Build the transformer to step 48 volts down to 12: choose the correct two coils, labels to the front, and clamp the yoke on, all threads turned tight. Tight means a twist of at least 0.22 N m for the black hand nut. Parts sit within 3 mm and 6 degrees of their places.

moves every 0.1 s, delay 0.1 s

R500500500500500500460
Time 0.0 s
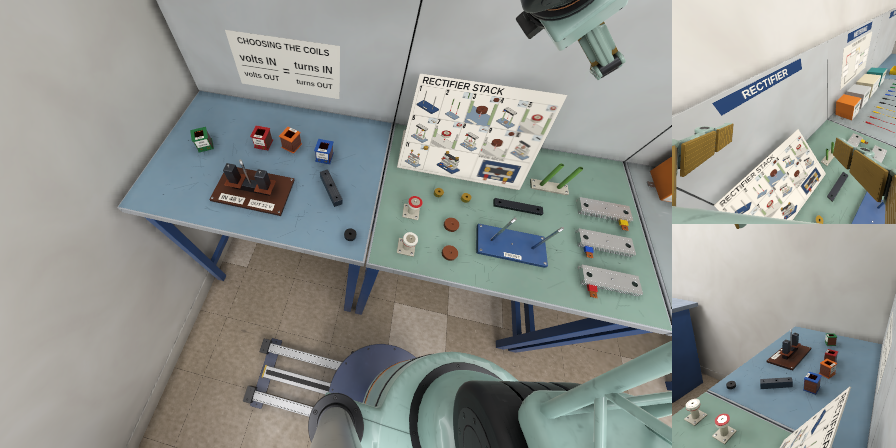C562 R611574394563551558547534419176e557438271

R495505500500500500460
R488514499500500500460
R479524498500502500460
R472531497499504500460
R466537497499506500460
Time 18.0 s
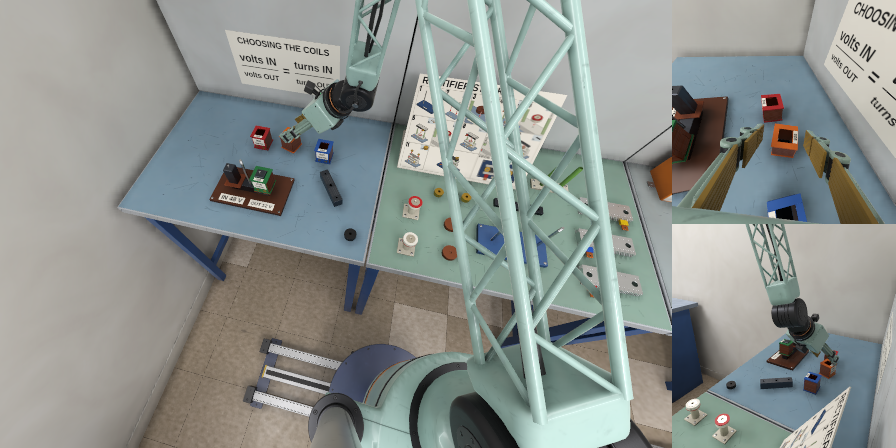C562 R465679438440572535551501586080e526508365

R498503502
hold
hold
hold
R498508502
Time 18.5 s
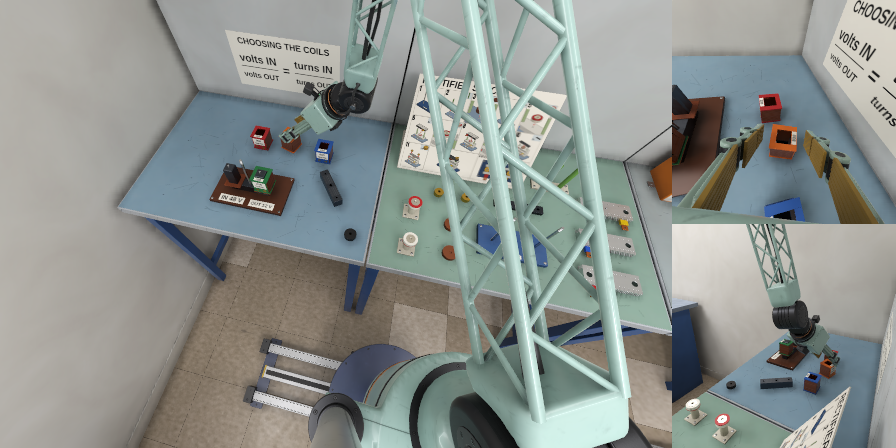C562 R465680439440572536552500586080e525510366

R496517504
R493525505
R493526505
R493524504501500500500
R495520503
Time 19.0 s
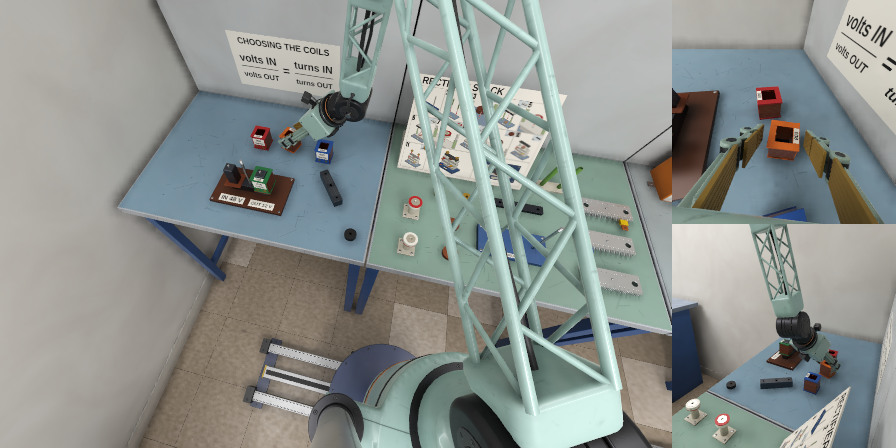C562 R462691441440572536551500586080e522520371

R496513502
R498508501
R499505501500500500500
hold
R500501500
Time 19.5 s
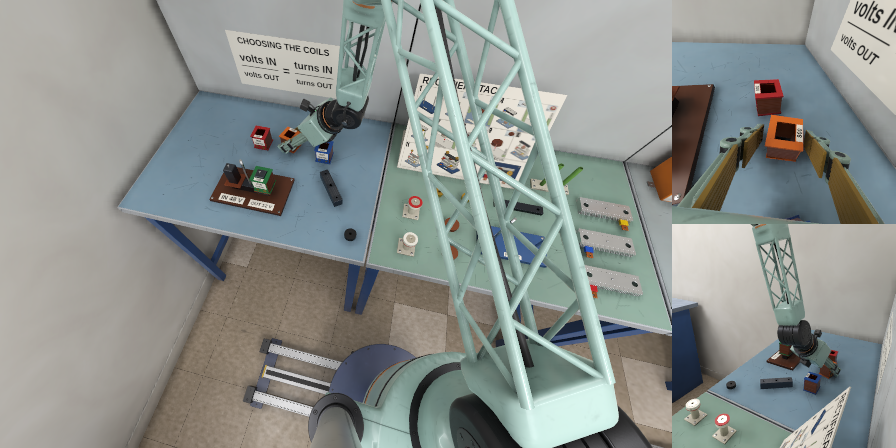C562 R460696442440571536551500586080e521524373

R500500500500500500462
hold
hold
R500500500
hold
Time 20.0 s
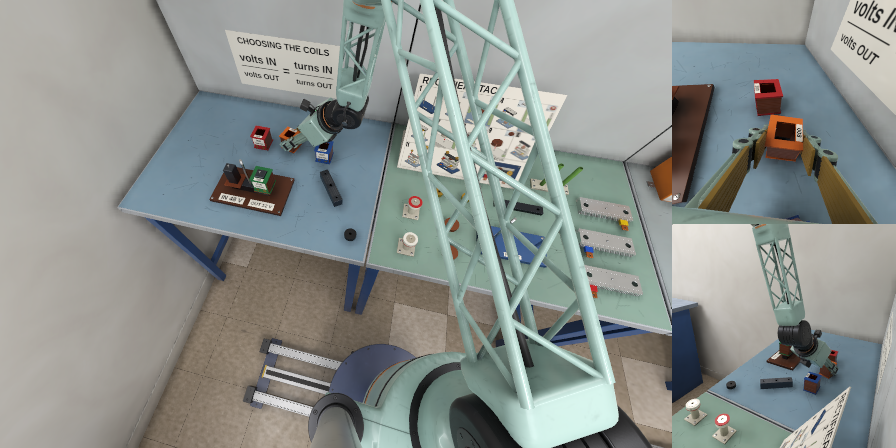C562 R460696442440571536551500586054e521524373

hold
hold
hold
R499490498
R499479496500498500500
R498474491500495500500
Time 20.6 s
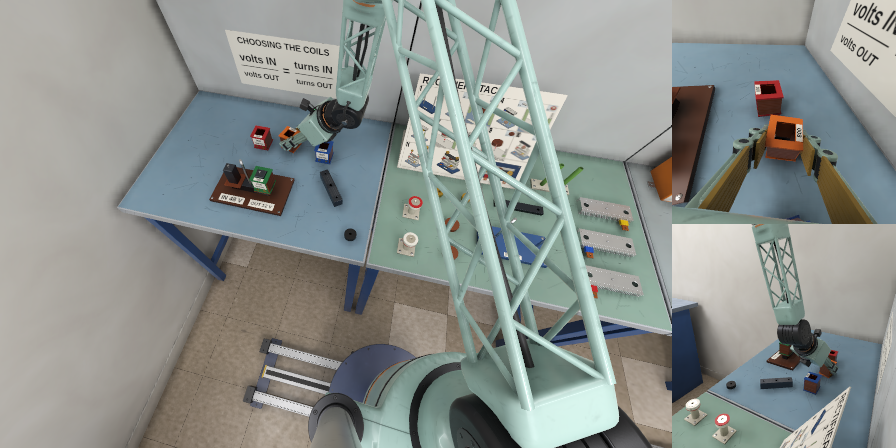C562 R460694441440571536551500586053e521523372

R498477488499491500500
R497482487499487500500
R497484485499483500500
R496487485500481500500
R496489487500480500500
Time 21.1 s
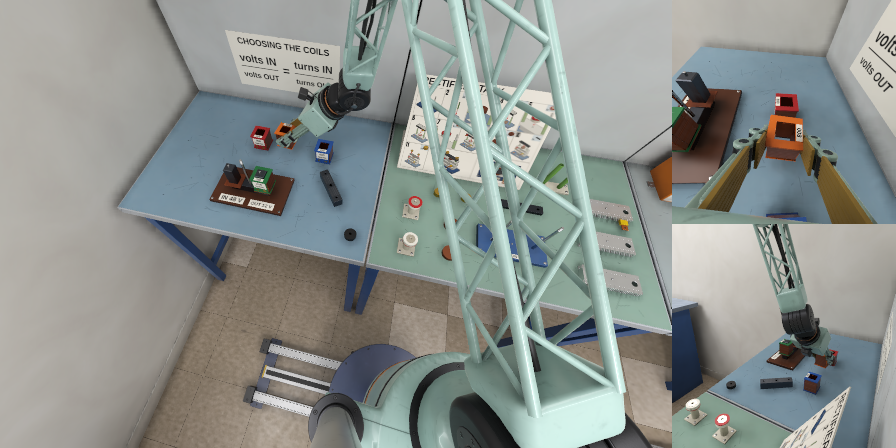C562 R459683434435573522532500595053e524515368

R498489487500480500500
R498489488500480500500
R498489487500480501500
R497490487499480500500
R497490487500480500500
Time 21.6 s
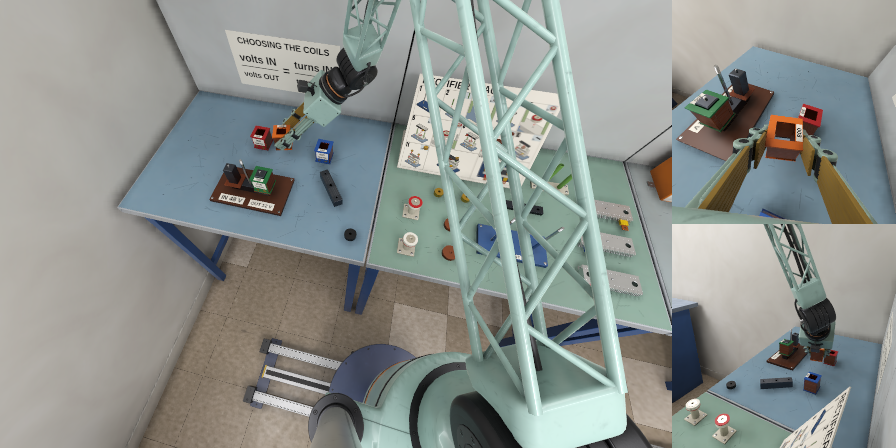C562 R457678427432573497496500600053e527515369

R497491487500480500500
R497491487500481500500
R497490487500481500500
R497490487500480500500
R497490488500480500500
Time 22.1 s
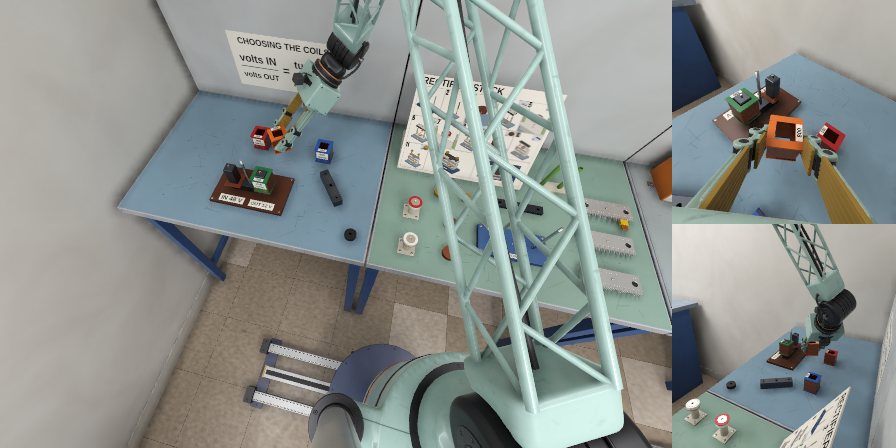C562 R455673420439574472458500591053e524519371

R497490488500480501500
R497490487500480501500
R497490487500480500500
R496490487499481500500
R496490488500481500500
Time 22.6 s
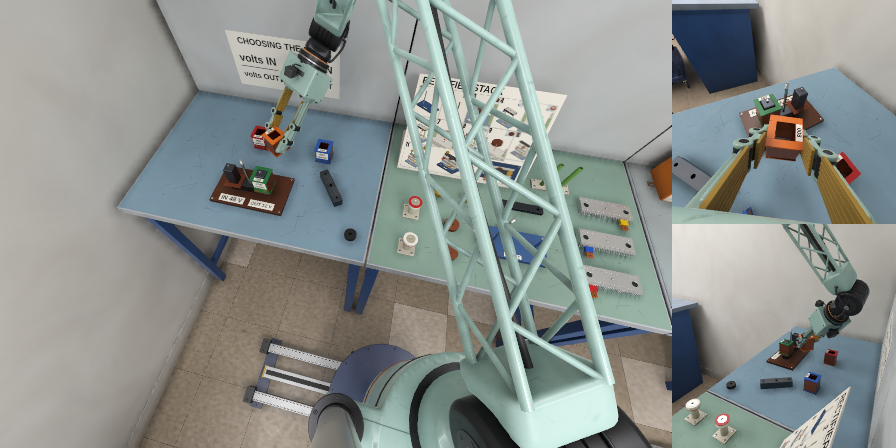C562 R454668413454574452428500570053e517524371

R496490488500480501500
R496489488499480501500
R496489488499480500500
R496489488499480500500
R495488488500480500500
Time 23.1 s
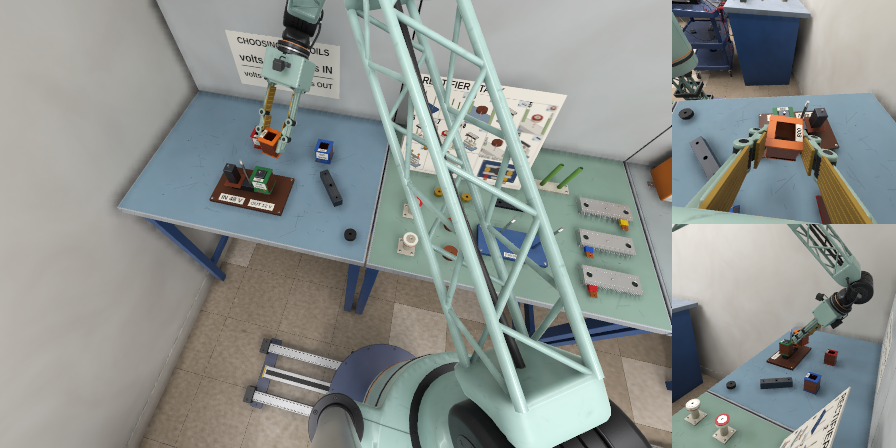C562 R453663408471574439410500543053e509527371

R495489489500480500500
R495488490499480500500
R494488491499481500500
R494488491499481500500
R493488491499480500500
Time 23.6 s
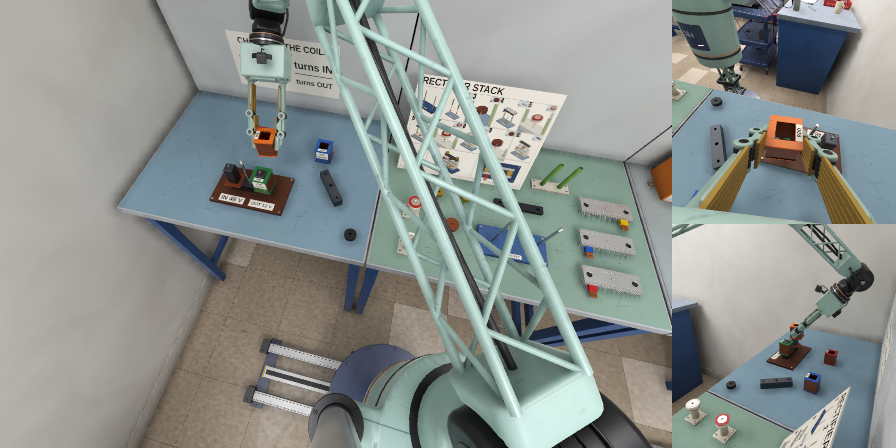C562 R450657402494574433400500508053e497531368

R491488492499480500500
R490489494499480500500
R489489494500480500500
R488491495500480500500
R486492495499480500500
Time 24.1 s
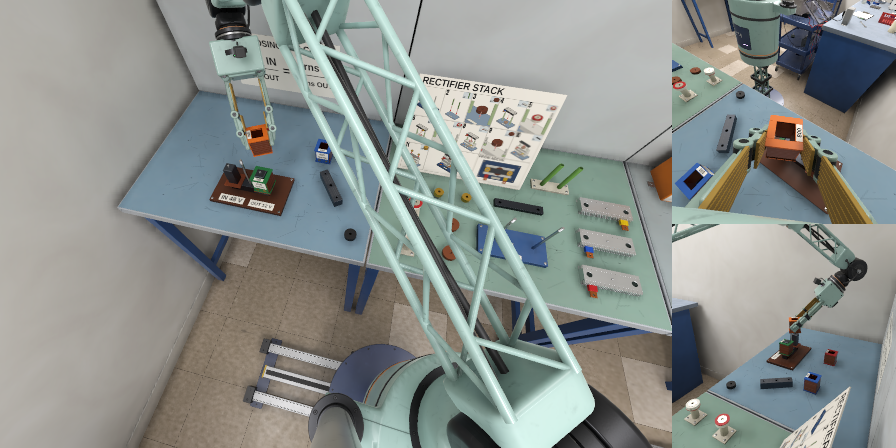C562 R445651399521574436405500469053e481534362

R485493496499480499500
R486494497499480499500
R486494497500480499500
R485495497500481500500
R484496497500481500500
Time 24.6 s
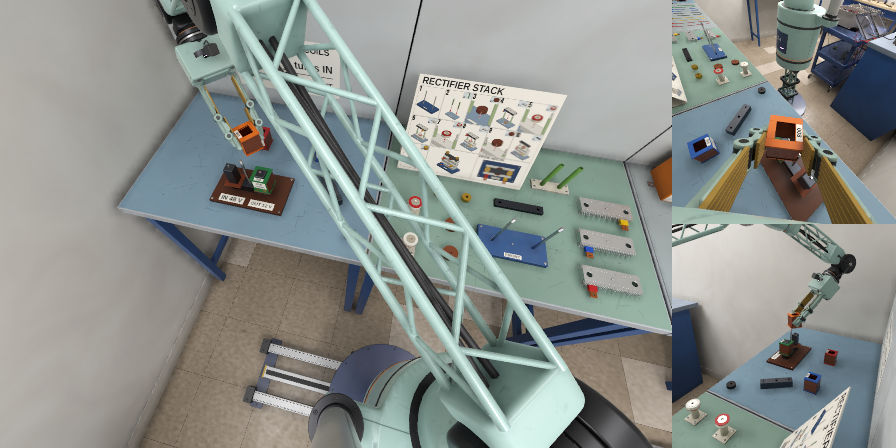C562 R439648397541573446420500440053e469538356

R486497497499482499500
R488498497499484499500
R490499498500487499500
R492499499500490500500
R494499500500493500500
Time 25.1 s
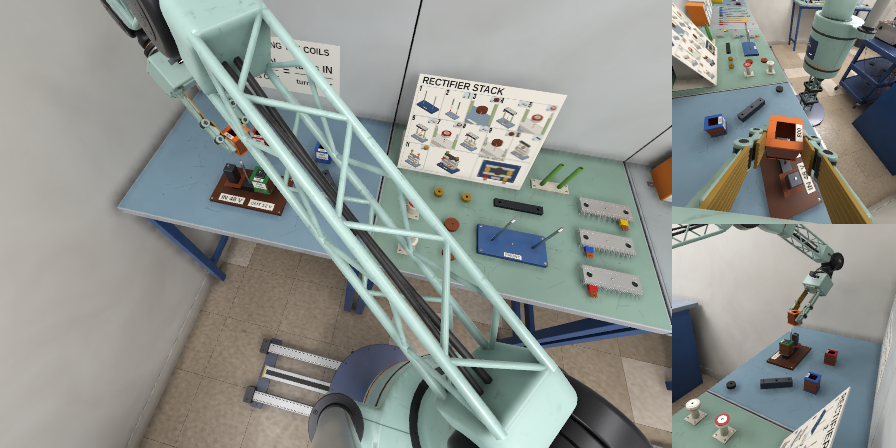C562 R432647396556573459441500420053e457541348

hold
hold
hold
R497499499500497501500
R494499499500493500500
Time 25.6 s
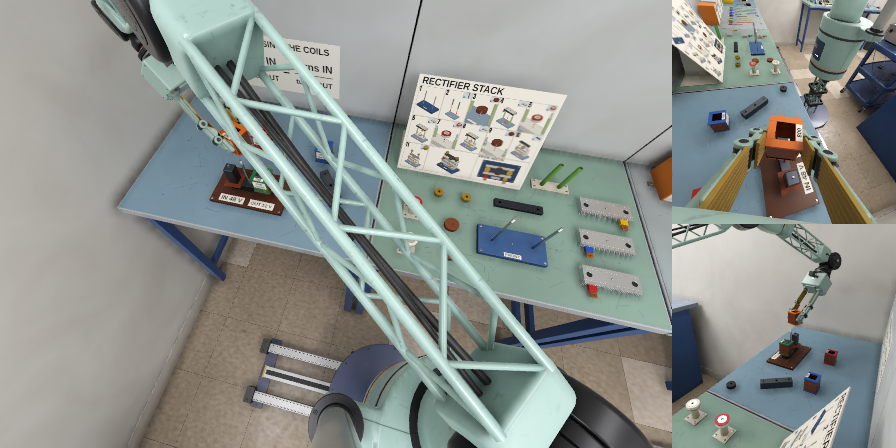C562 R431647396557573462444500417053e455541346

R490499498500488499500
R487500498500485499500
R483502497500484499500
R481504497500485499500
R481508498500487500500
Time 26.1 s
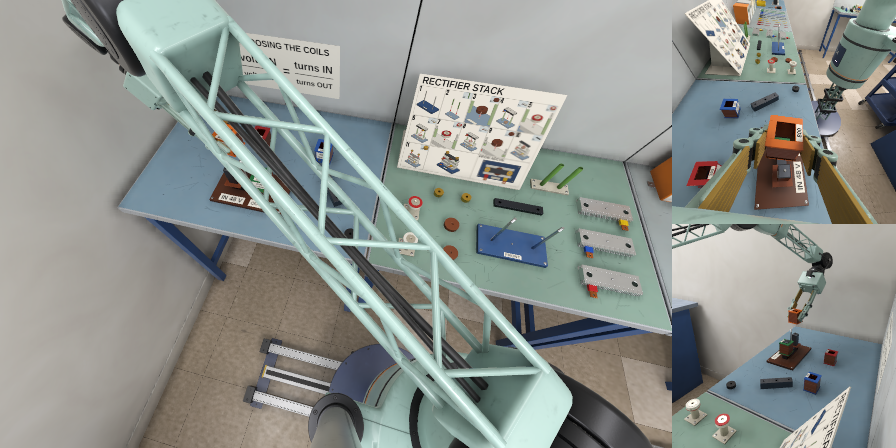C562 R424649395566572477468500405053e446542338

R482512498500490500500
R486516498501494500500
R489518499
R494514499
R498509499
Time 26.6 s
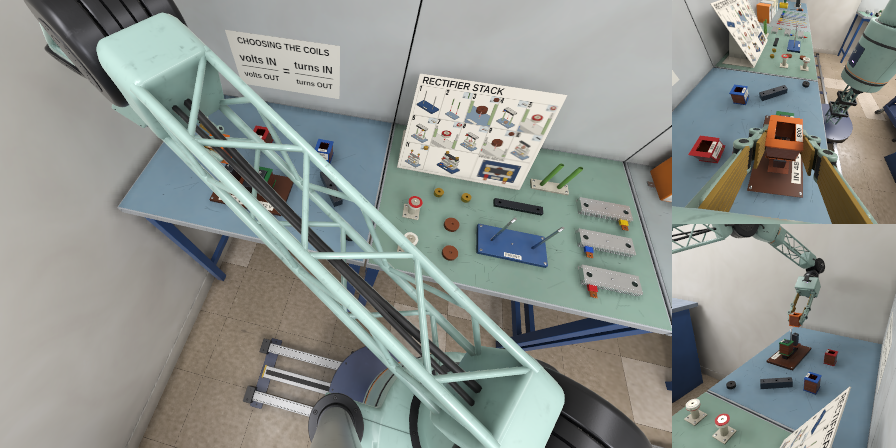C562 R417656394568571484477501403053e441547335

R500505499
R500503500
hold
hold
hold
R500504500
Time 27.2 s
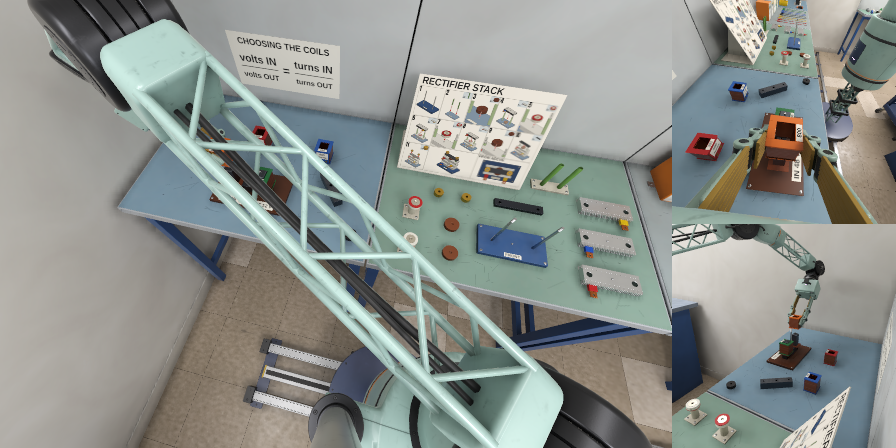C562 R417658394568572484477500403053e440549335

R499509501
R499514501499500500500
R499515501
R500514501
R500512500
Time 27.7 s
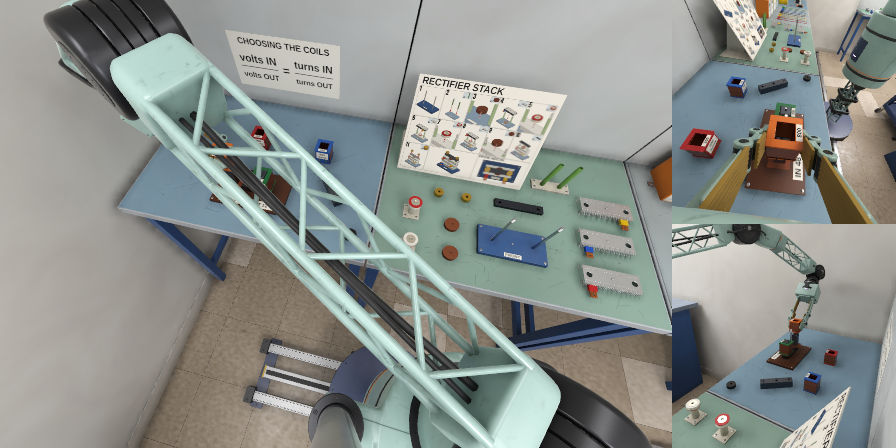C562 R417665394568572483477499403053e439554336

R500509500
R500506500
R500505500
R500506500
hold
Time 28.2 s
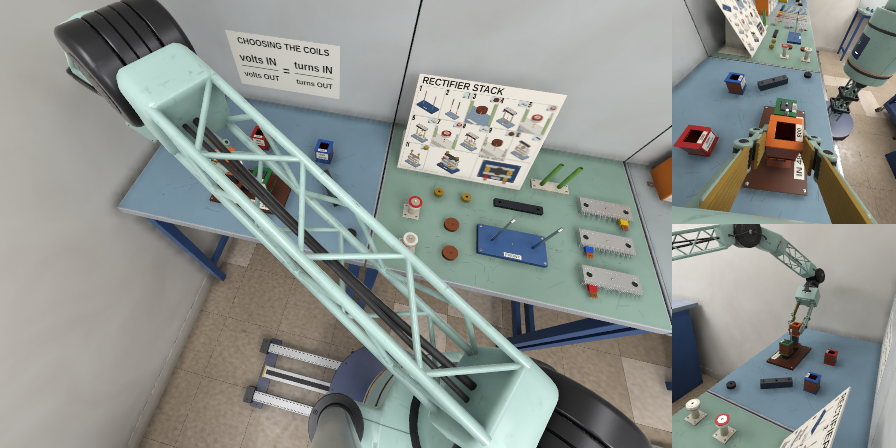C562 R417669394568572483477499403053e439557337

hold
hold
hold
R499502501
R500506501501500501500
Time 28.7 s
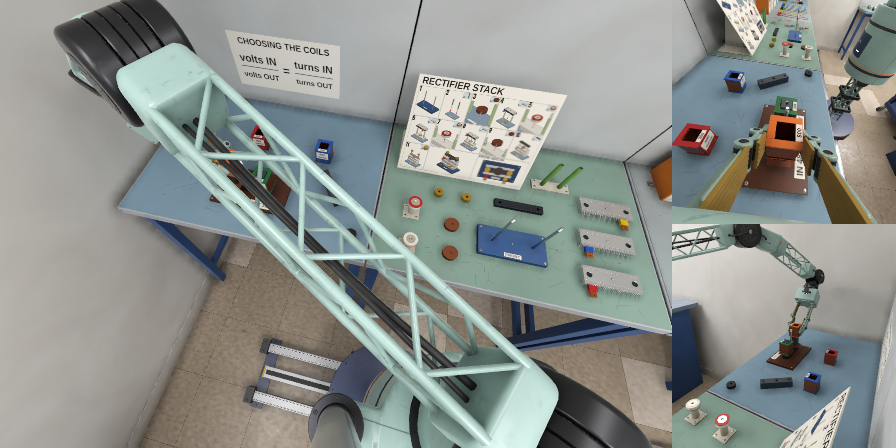C562 R417670394567572483477499403053e439557337

R500512501
R500515501
R499518501
R499520501
R500519501
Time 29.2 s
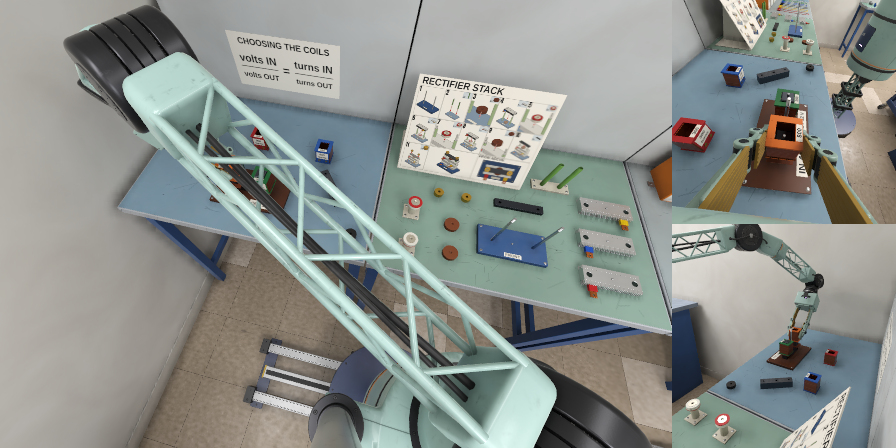C562 R417678394567573484477500403053e438561338

R500516501
R500512501
R500508501
R500505501
R500504501
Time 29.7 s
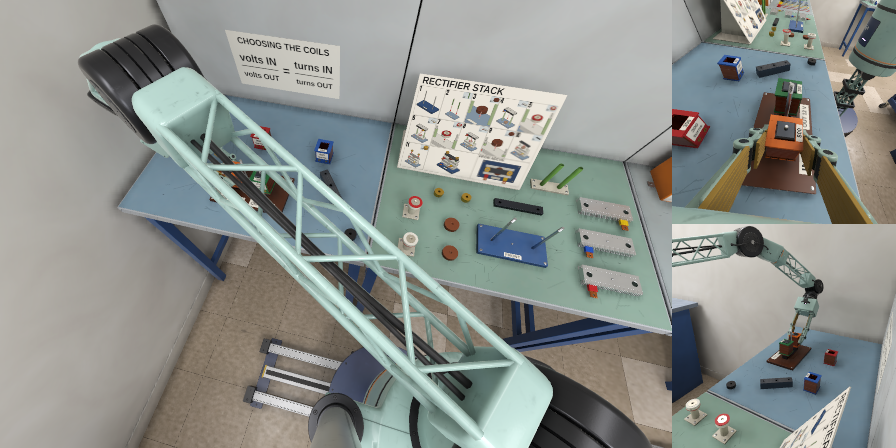C562 R417684394567572483477499403053e438567339

hold
hold
R500505501502500500518
hold
hold
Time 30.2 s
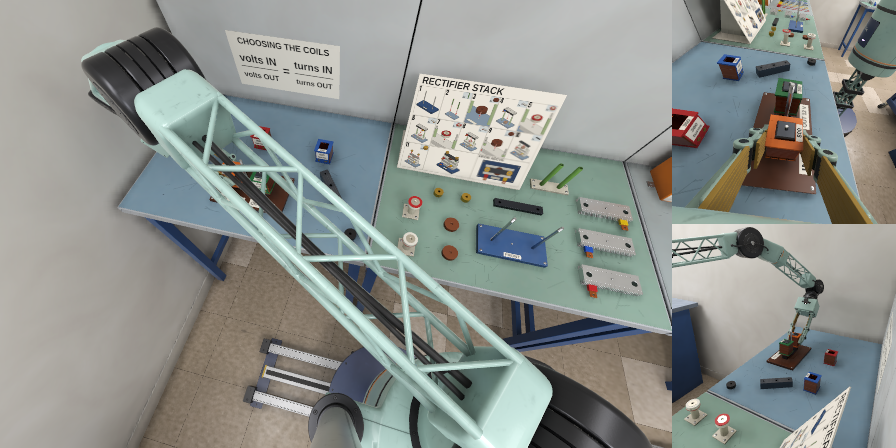C562 R417685394567572483476499403053e437568339

hold
hold
hold
R500494500
R502483499
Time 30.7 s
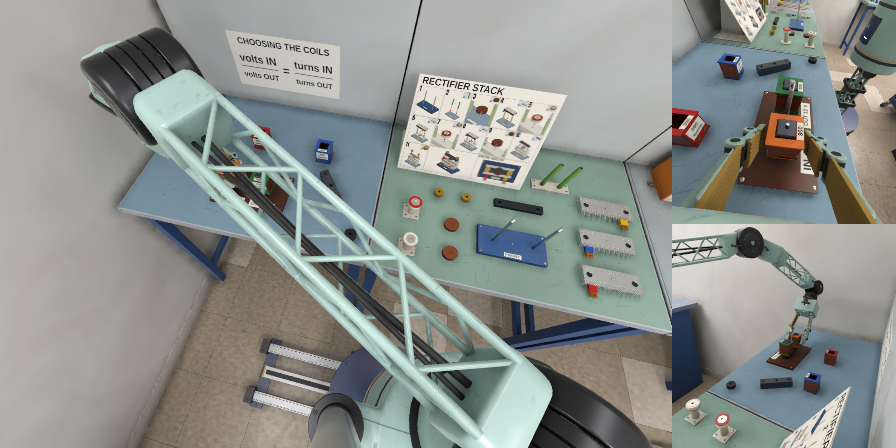C562 R417685394567573484477500403072e438567338

R507476498500500500540
R514478496500500500540
R525484494500498500540
R536488491500495501540
R544491489500491502540
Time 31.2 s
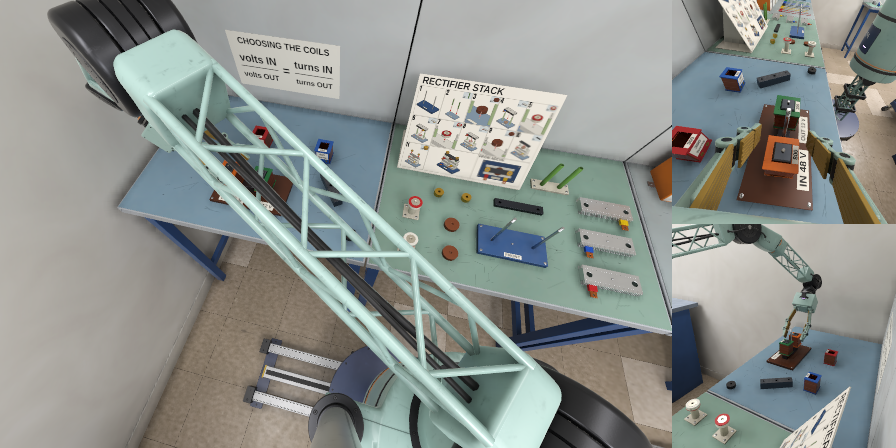C562 R425676392567573486479501402096e441553337

R548494489500488503540
R550498490500485503540
R553501492499484502500
R554506494499483502500
R554510497499483501500
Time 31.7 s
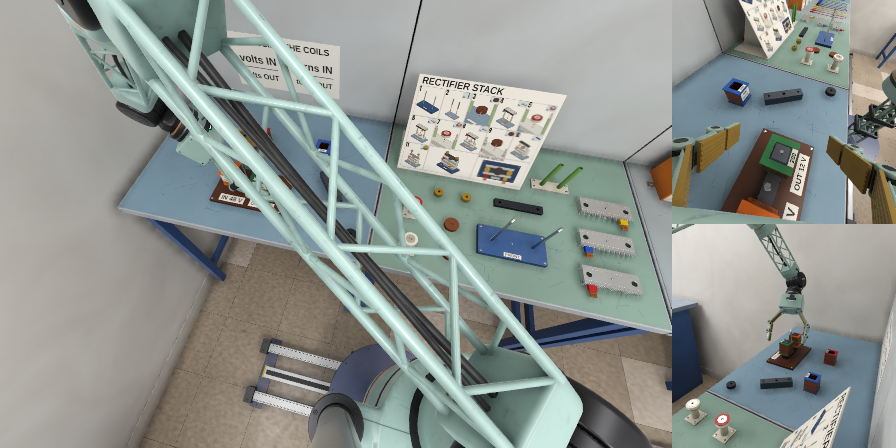C562 R451675388565576503504500400157e451524332

R554512499500483501500
R554514502500483500500
R554513504500485499500
R549511504500488499500
R541510505500492499500
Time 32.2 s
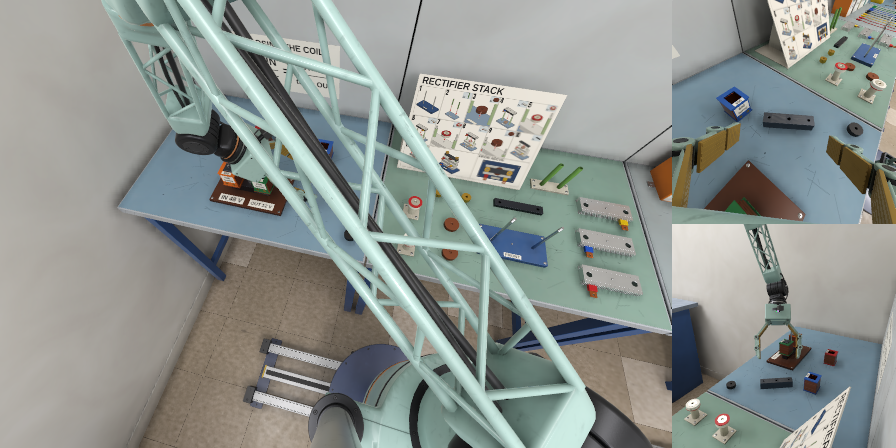C562 R480682388561576522533500406157e461511332

R531510505
R521511504
R512509503
R506506502
R502504501
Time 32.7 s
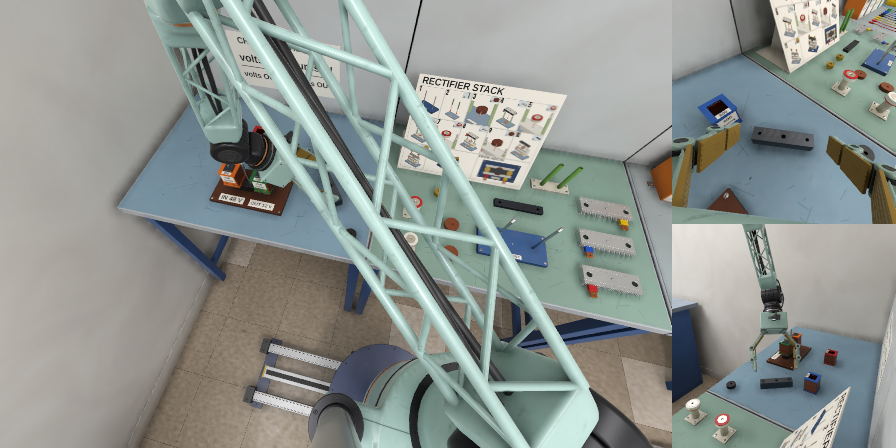C562 R492687390560576525538500407158e467511338

R501503501
hold
hold
R504509501
R508517502
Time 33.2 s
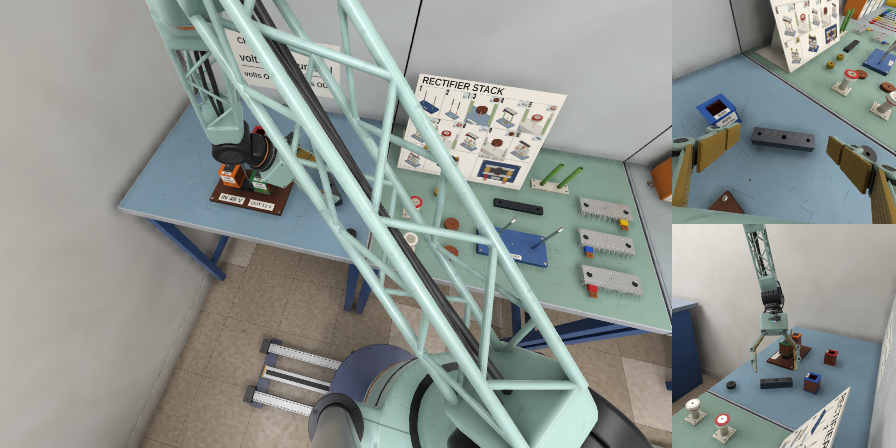C562 R493688390560576525538500407158e467512339

R510521504
R508519504
R505515502
R503510501
R502505500
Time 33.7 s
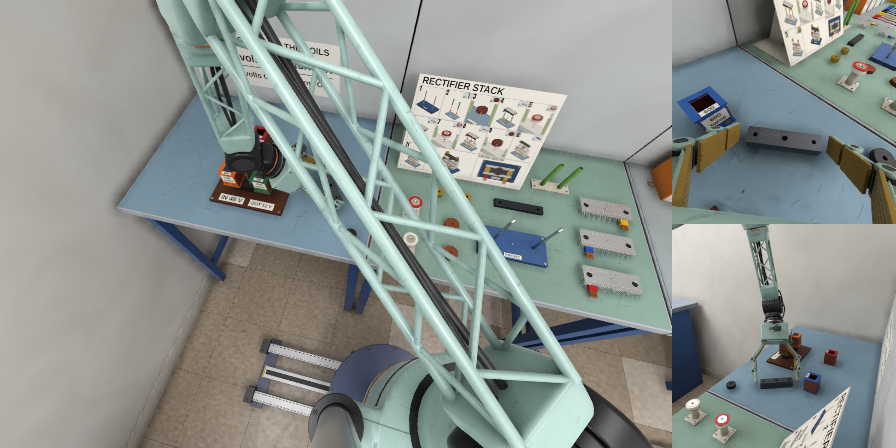C562 R497697391561575524537500407158e467520344

hold
R501502500
hold
R500500500500500500462
hold
R500500500
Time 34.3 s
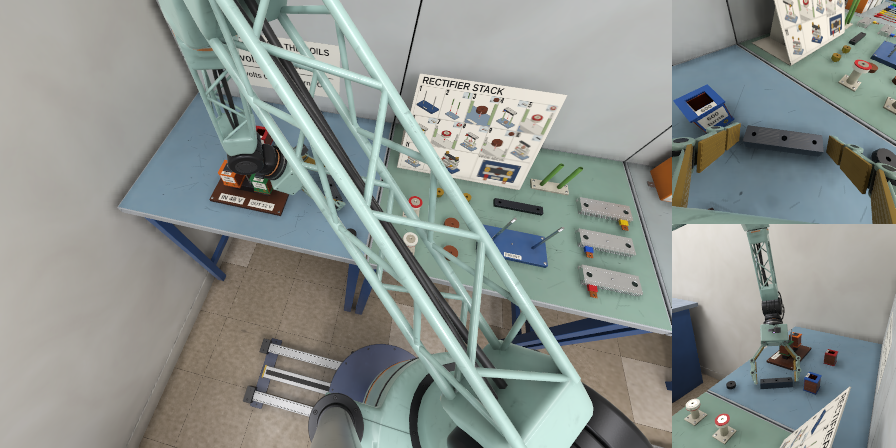C562 R497698392561576525538500407158e467521344

hold
hold
hold
hold
hold
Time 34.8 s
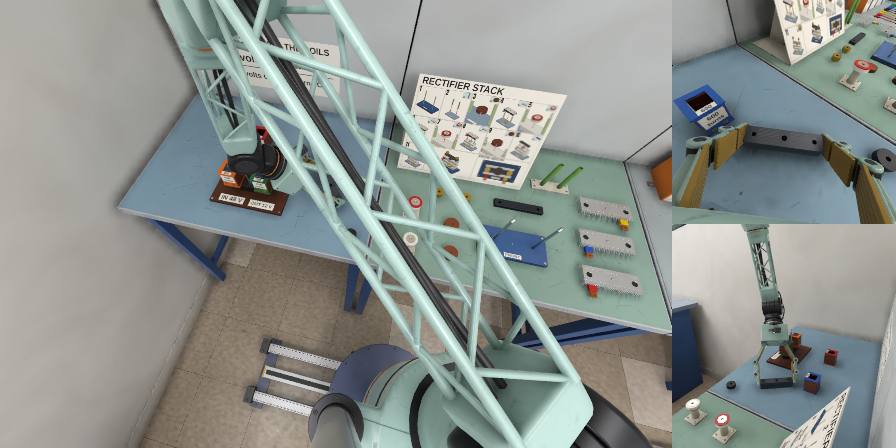C562 R497698392561576525538500407133e467521345

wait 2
R498489500
R495477499500499501500
R486467497500496501500
R477462496500492500500
R472464495500489499500
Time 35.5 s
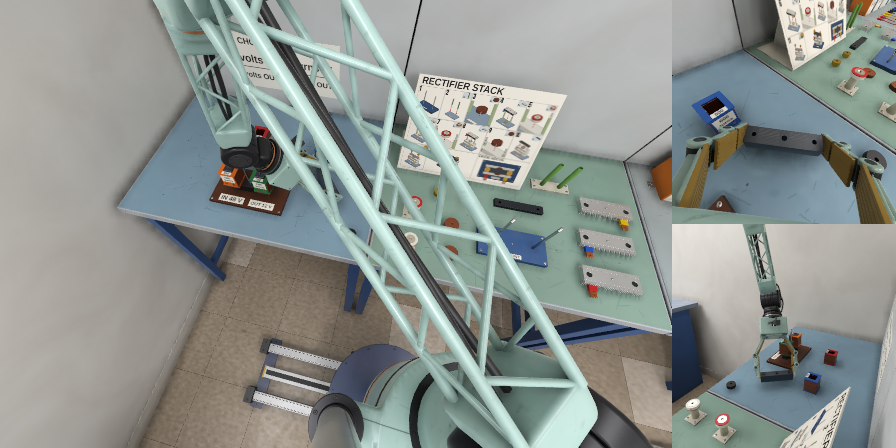C562 R492687391558577529544501410133e467511337

R471466496500486499500
R470466497500483499500
R469464496500482499500
R467463497500482500500
R466464499500481500500
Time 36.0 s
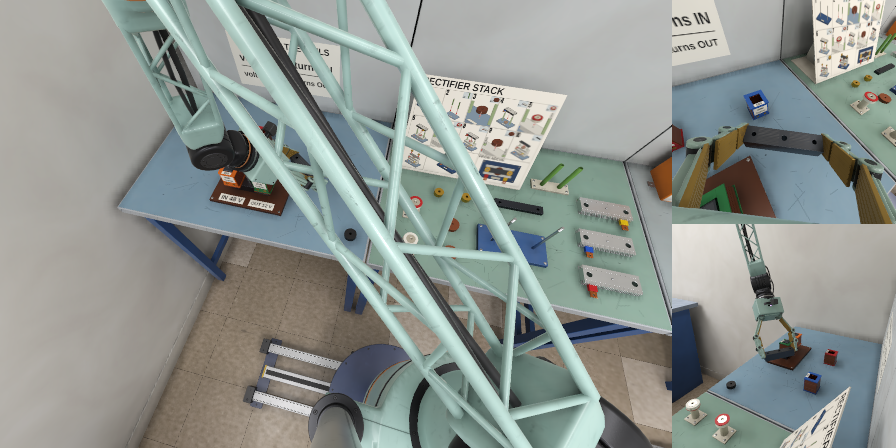C562 R478671389548576544567501425133e466498325

R465466501499481499500
R463468501500482500500
R459474502500482500500
R457479502500481500500
R456485502501482500500
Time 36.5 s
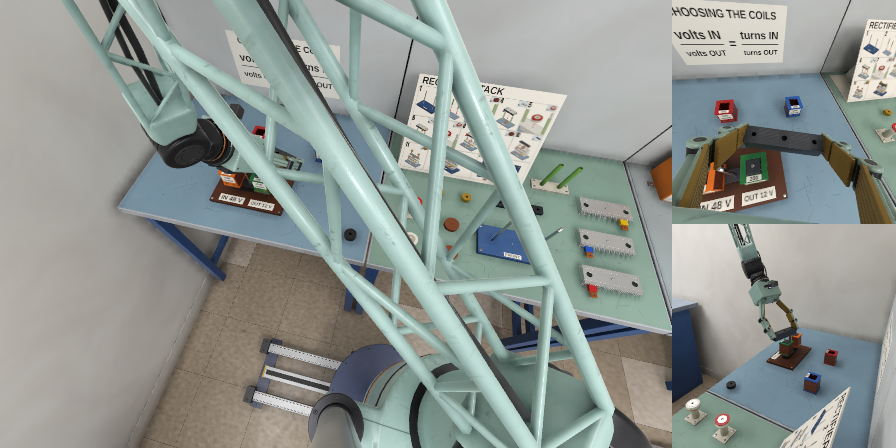C562 R457656390531576557588500453133e468485310

R459490502501484500500
R460495502500486501500
R461498502500489501500
R468501502500494501500
R475504500
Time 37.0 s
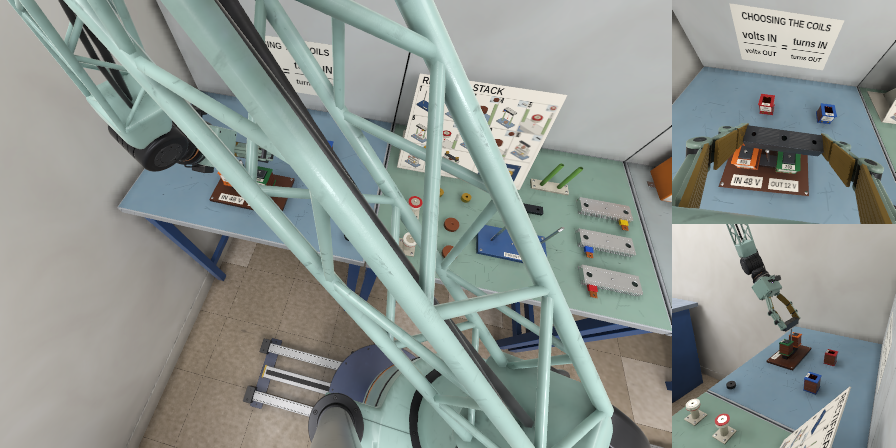C562 R435654391516576563597499476133e464484304

R485506500
R493505500
R498502500
R499501499500499500500
hold
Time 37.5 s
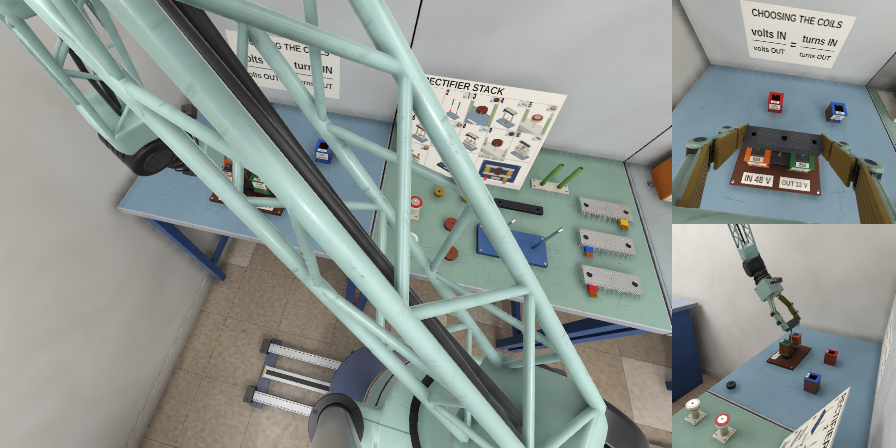C562 R431656391515576564597500477133e461487305

R500499500500500500500
hold
hold
R500497499
hold
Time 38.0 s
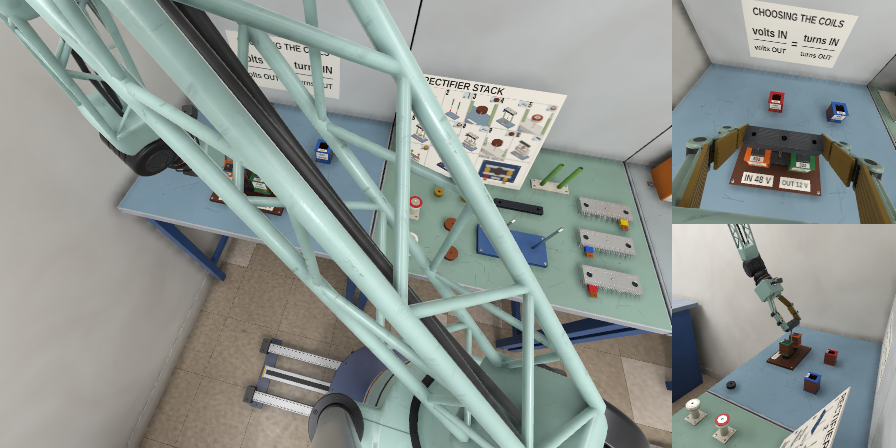C562 R431657391515576563597500477133e461487305

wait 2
R500499499
R500500499
R500502499
R500503499
R500503499
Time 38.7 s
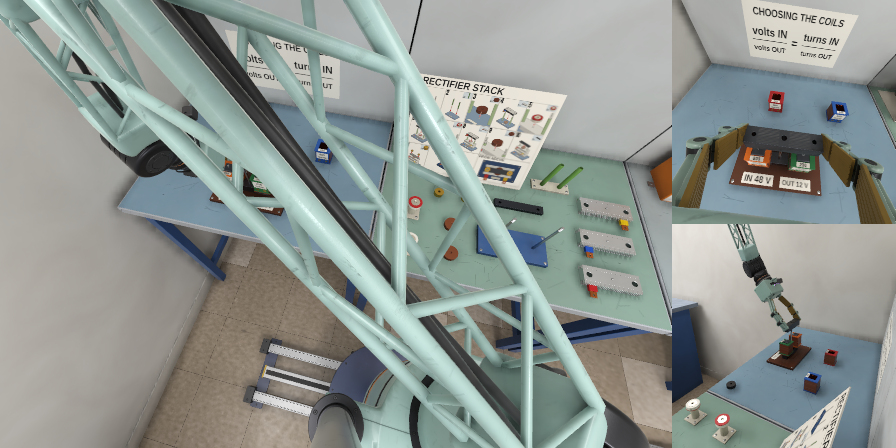C562 R431658391515576563597500477133e460488305

R500503499
R500502499
R500502499
hold
hold
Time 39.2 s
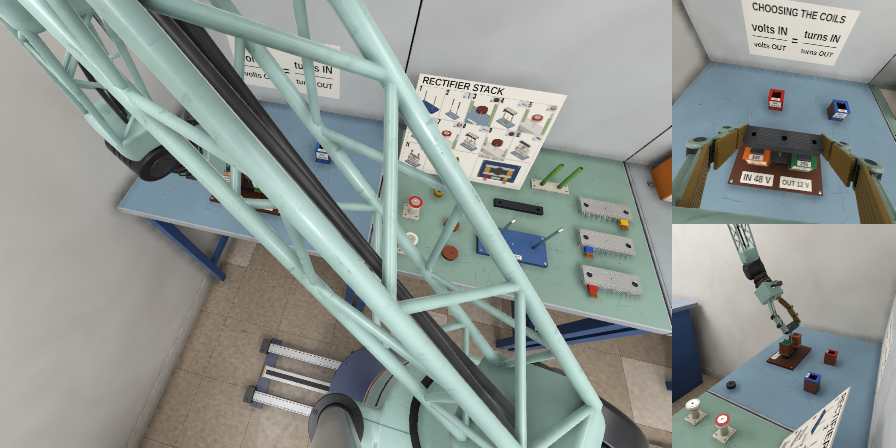C562 R431660391515576563597500477133e459490306

R500498499
hold
R500499500
R500502500
R500506500500500501500
R500510500
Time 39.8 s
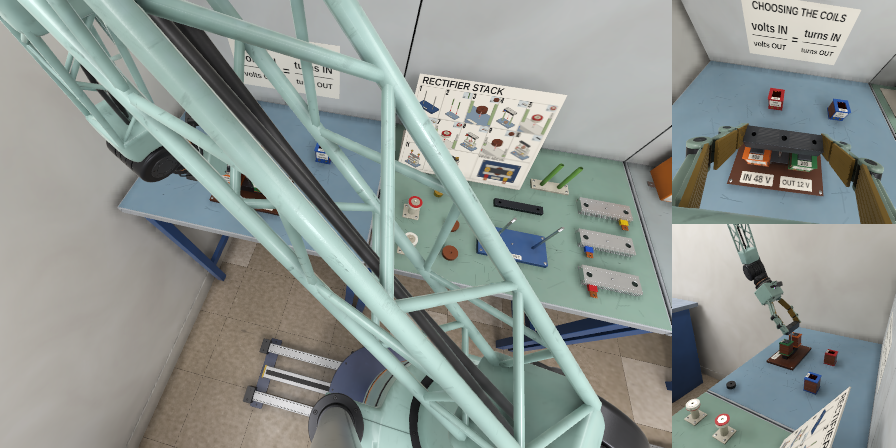C562 R431661391515576563597500477133e458490307

R500511499
R500511499499500500500
R500515499
R500517499
R500515499
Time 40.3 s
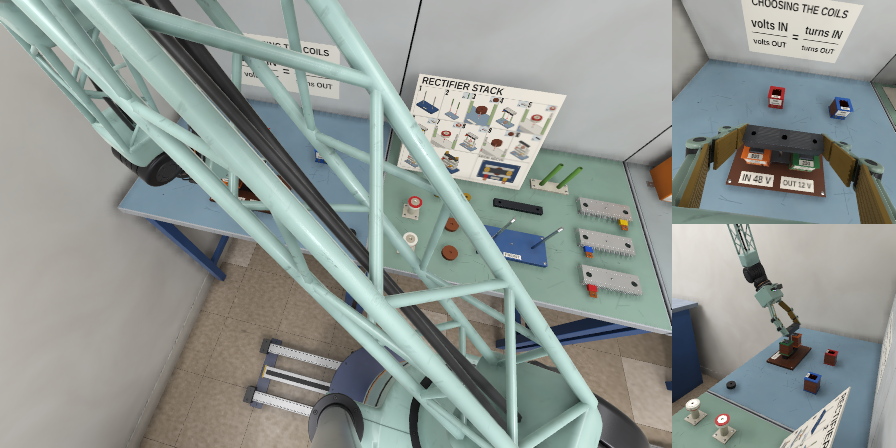C562 R430665391515576564597500477134e456494308

R500513499
R500514499
R500514501
R500502500
R499498499
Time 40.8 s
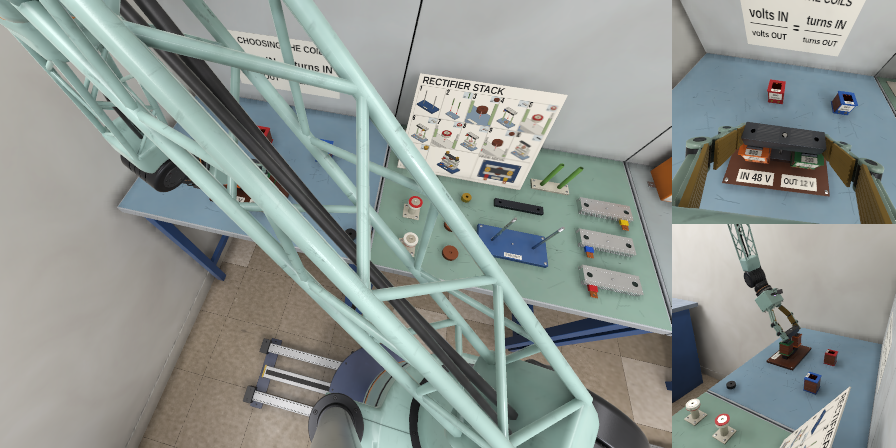C562 R431671391515576563597500477134e454497310

R500497499
R500498500
hold
hold
R500492499
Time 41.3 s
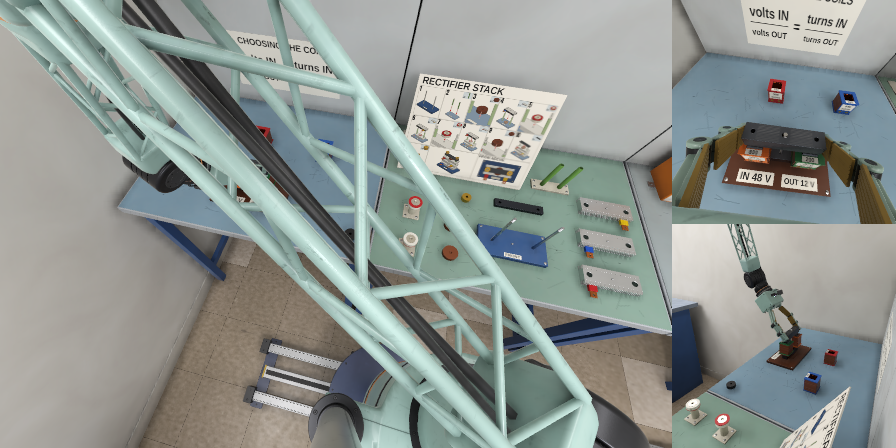C562 R431671391514576563597501477133e454497310

R500487499
R500486499
R500490500
R500494500
hold
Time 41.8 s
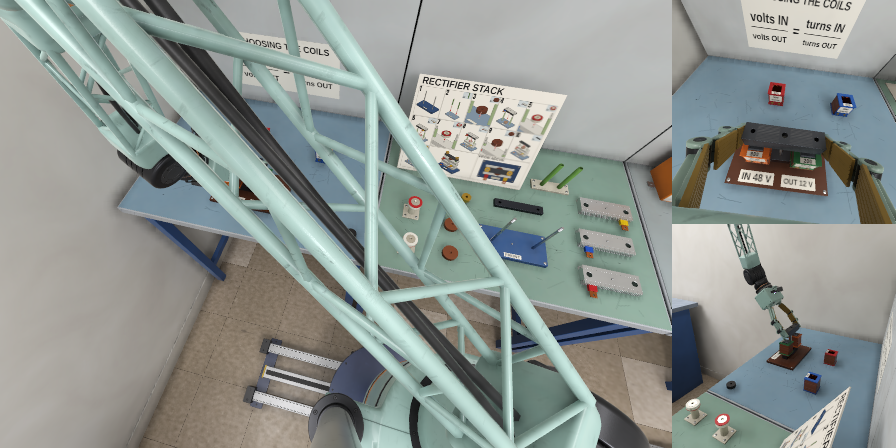C562 R431667391514577563597501477133e456494309

hold
hold
R500497499
hold
hold
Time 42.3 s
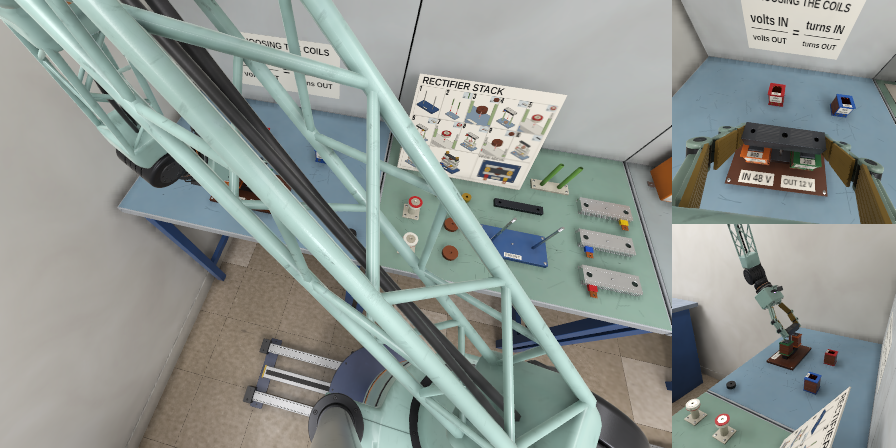C562 R431667391514576563597501477133e456494309

hold
R500502499499500500500
R500505498498500500500
R500507498
R500507499
R500505499
